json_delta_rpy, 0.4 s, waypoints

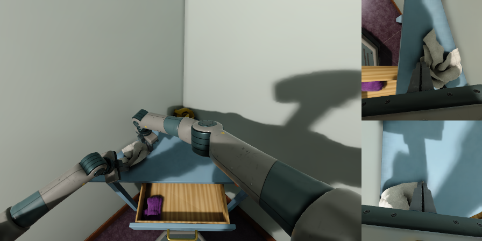R 602 176 813, 0 -1 -100, -68 -74 0, 2. L 476 288 828, 36 -12 -92, 89 34 31, 2. Base. Head 0 49. Camera 132 3 1597, 66 0 -75, 0 -100 0

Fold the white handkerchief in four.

{"right": {"position": {"x": 1.0, "y": 0.8, "z": 1.1}, "rotation": {"roll": 0.4, "pitch": 0.1, "yaw": -0.5}, "grip": 0.04}, "left": {"position": {"x": 0.2, "y": 0.1, "z": -0.1}, "grip": 0.00}, "base": {"forward": 0.1, "left": 0.0, "turn_left": 0.0}}
